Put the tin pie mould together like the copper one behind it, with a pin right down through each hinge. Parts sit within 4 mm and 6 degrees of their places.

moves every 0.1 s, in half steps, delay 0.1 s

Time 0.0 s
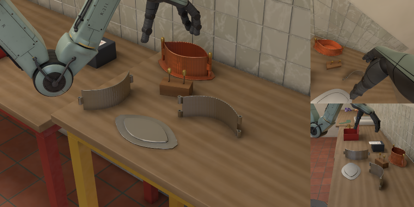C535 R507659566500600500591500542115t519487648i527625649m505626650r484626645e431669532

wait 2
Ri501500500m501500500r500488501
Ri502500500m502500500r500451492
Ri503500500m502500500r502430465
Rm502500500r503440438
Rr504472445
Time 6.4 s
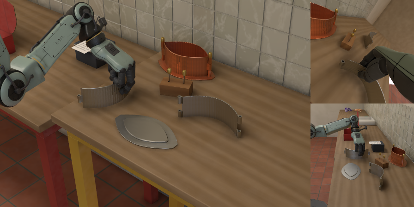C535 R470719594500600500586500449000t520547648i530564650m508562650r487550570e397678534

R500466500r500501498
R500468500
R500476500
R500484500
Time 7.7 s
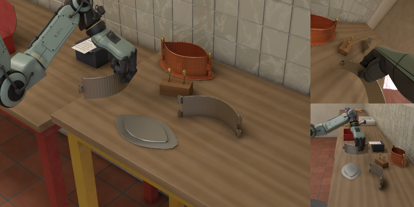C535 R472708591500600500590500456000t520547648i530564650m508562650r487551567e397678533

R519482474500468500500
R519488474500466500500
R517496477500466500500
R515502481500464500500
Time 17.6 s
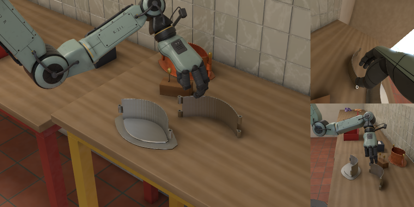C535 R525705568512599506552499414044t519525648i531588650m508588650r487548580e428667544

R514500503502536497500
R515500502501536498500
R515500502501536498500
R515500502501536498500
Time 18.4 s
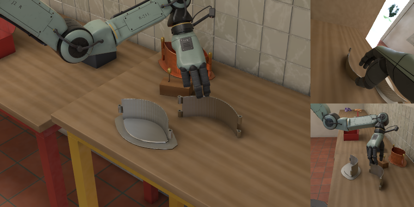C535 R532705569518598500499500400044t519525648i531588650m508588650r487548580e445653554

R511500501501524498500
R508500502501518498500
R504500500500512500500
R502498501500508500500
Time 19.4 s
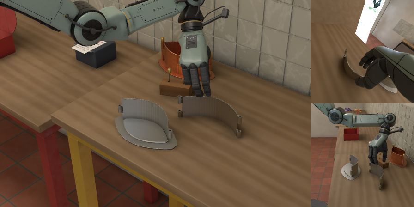C535 R534705569519598496479500402044t519525648i531588650m508588650r487548580e452646557

R500514500t500506500i500496500m500495500
R500522500i500496500m500495500
R500532500t500504500i500496500m500495500
R498540499500502500500t500503500i500496500m500495500
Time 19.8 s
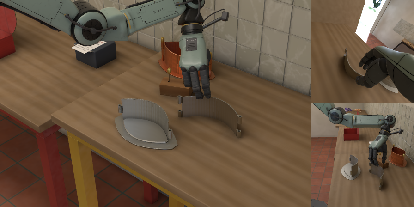C535 R534708569519598496479500402035t519530648i531584650m508584650r487548580e452646558

R498544499t500503500i500496500m500495500
R500542500t500504500i500496500m500495500
R499536502t500504500i500496500m500495500
R499524502t500504500i500496500m500495500
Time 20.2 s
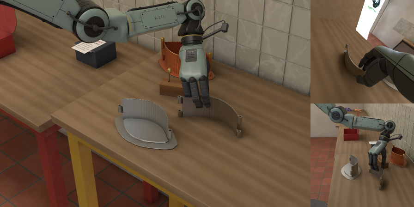C535 R534718569519598496478500402025t519534649i531579650m508577650r487548580e454643559

R500514500t500504500i500496500m500495500
R500510500t500504500i500496500m500495500
Rt500504500i500495500m500494500
Rt500504500i500495500m500494500
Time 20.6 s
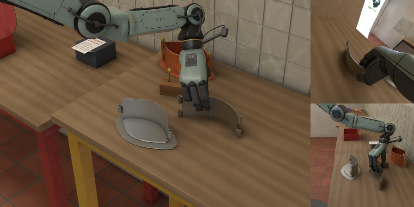C535 R534720569519598496478500402016t520538649i531574650m508571650r487548578e455642559

Rt500504500i500495500m500494500
Rt500504500i500495500m500494500
Rt500504500i500495500m500500499
Rt500504500i500495500
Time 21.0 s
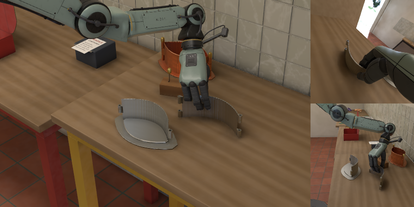C535 R534720569519598496478500402005t520543649i531568650m508566651r487548578e455642559

Rt500504500i500495500m500501499
Rt500503499i499498499m500497499
Rt501511496i498495497m499493497r500500499
Rt502518493i498491496m499490496r500500497
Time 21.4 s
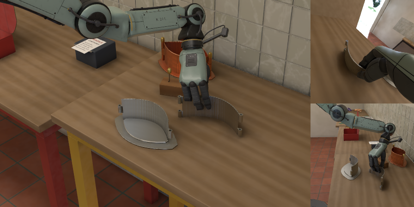C535 R534720569519598496478500402001t520545649i531565651m508566650r487548578e455642559

Rt502520492i498490496m499490495r500500497
Rt502520492r500500497
Rm499491496r500500497
Rr500501497
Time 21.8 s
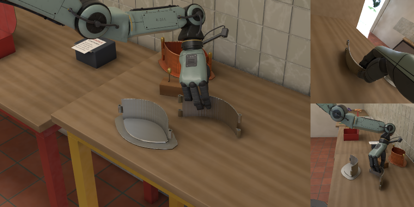C535 R534720569519598496478500402000t520547648i531564650m508564649r487549574e455642559

R498500499r500501497
R500494500
R500482500r500501497
R500468500t501513495i499493497m499494497r500501497
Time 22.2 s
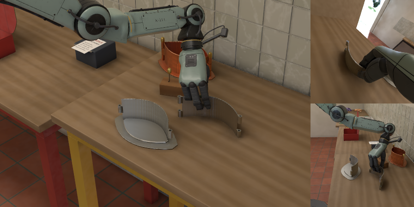C535 R534720569519598496478500402000t520547648i531564650m508564649r487550571e454644559

R498464499
R500468500t501513496r500501498
R500476500t501514495m500493497
R500484500t501516494i498491497m500492496
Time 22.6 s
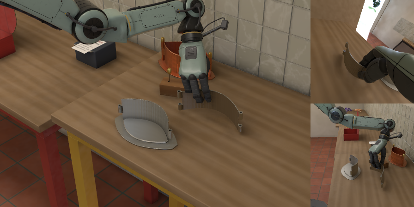C535 R534713569519598496478500402000t520547648i531564650m507564650r487551568e452645558

R500492500t501518493i497490496m500491496
Rt501519493m499490495
hold
hold
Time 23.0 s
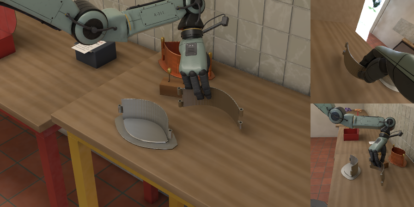C535 R534711569519598496478500402000t520547648i530564650m508564650r487551567e452646558

R498498499500496500500
R497496496500492500500
R494496494498488499500
R492494493498484499500
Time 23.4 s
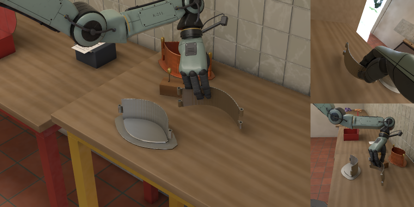C535 R533711569519598497481500402000t520547648i530564650m508564650r487551567e451647557

R490492492498478499500
R490490490497472501500
R486488488497468501500
R485488485498464499500
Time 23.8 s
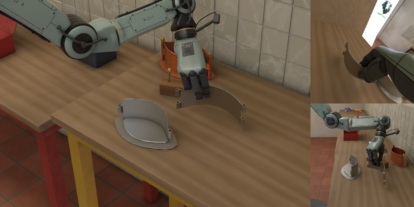C535 R532709567520598499498499400000t520547648i530564650m508564650r487551567e444655553

R485488485498464499500
R485486485498464499500
R484486487498464499500
R484488487497464498500
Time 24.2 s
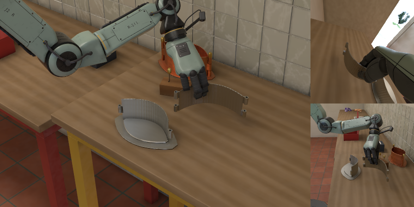C535 R528706564519598504529498404000t520547648i530564650m508564650r487551567e431666544

R487488486497464498500
R487488486498464499500
R485488485498464499500
R485488485498464499500
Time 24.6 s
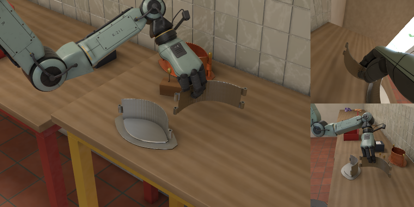C535 R525703561518598507551496414000t520547648i530564650m508564650r487551567e424670539

R484486487499464497500
R486486488499464497500
R487488486498464499500
R487488486498464499500
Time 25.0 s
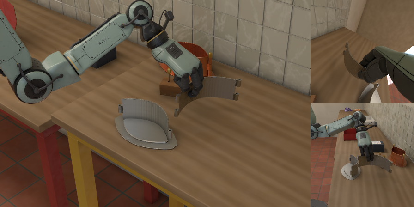C535 R522700558517598510573495432000t520547648i530564650m508564650r487551567e415674532

R485486485499462497500
R485486485499462497500
R484486487499464497500
R486488488501464498500
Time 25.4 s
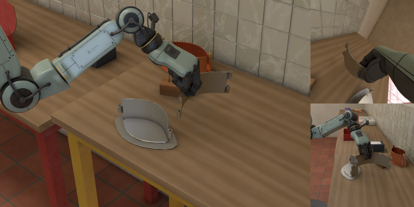C535 R519697555514598514591493458000t520547648i530564650m508564650r487551567e407677525

R487488486501464498500
R487486486499464497500
R487486486499464497500
R485488485501464498500
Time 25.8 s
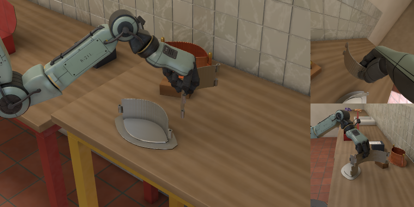C535 R516694552511598517598491485000t520547648i530564650m508564650r487551567e403678522

R485488485501464498500
R487486486501464498500
R486486488501464498500
R486488488501464498500
